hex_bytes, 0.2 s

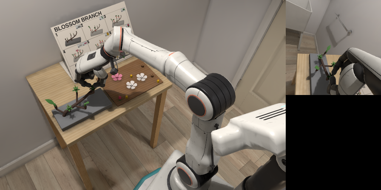R -187 834 695, 0 100 0, -100 0 6, 0, tips 25 49 155, 27 77 157, 9 63 92, -15 59 82, -31 59 74. Base. Camera 997, 3 79 62, 100 -4 0

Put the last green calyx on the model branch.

7FA80A837800800800FF9800800800800800800800800800800800800800800800800800800
